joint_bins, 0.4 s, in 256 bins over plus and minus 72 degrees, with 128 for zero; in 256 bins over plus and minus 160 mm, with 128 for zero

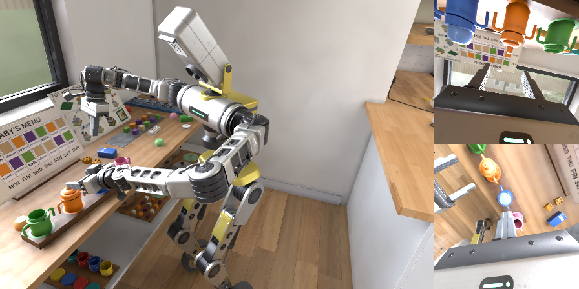R joints 99 55 -76 114 95 -100 50, 421 -218 263, 19 4 -98, 16 -99 -1, 0. L joints 87 25 -106 95 15 -7 -107, 526 -96 172, 43 -84 -33, 89 45 0, 67. Torso joints 391. Base. Camera 679 756 734, -58 -66 -48, -76 64 4

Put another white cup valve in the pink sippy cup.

128 128 128 128 128 128 128 1 128 128 128 128 128 128 128 155 128 103 127 136
